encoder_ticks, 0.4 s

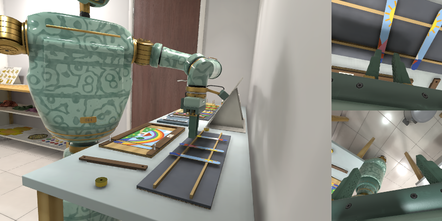R joints 124 52 -93 81 -130 138 158, 529 -355 324, 0 0 -100, 0 -100 0, 110. L joints 80 60 -80 115 112 -105 -54, 448 282 66, 0 -1 -100, 63 -78 1, 22. Torso joints 272. Base. Camera 946 -106 240, -86 48 -16, 48 87 5
3464,2641,990,2974,567,3623,3847,110,2962,2735,1137,3352,3317,852,1432,22,272,0,0,2048

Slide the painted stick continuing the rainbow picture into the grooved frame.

3464,2641,990,2974,567,3623,3847,110,2958,2749,1156,3281,3322,855,1344,22,272,0,0,2048
